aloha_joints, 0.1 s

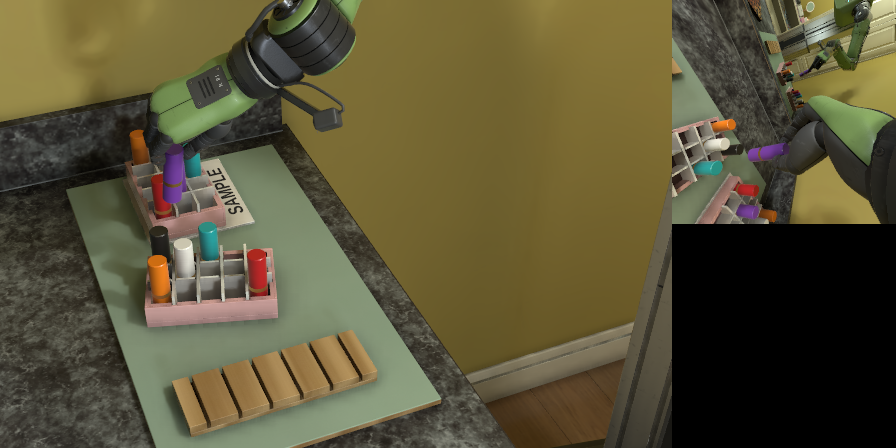R joints -28 64 106 -67 53, 353 -568 201, -17 -55 -82, 90 -42 9, 8, tips 15 29 125, 15 62 126, 7 44 68, -10 41 59. Torso joints 858. Base. Camera 1030 87 814, -66 -43 -61, -55 84 0
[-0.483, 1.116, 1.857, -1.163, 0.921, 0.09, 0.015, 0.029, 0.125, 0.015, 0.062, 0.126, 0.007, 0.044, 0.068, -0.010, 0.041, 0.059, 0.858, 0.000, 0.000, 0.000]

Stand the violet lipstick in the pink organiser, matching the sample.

[-0.581, 1.140, 1.926, -1.072, 0.916, 0.00, 0.015, 0.037, 0.123, 0.016, 0.054, 0.124, 0.007, 0.044, 0.067, -0.010, 0.041, 0.059, 0.858, 0.000, 0.000, 0.000]
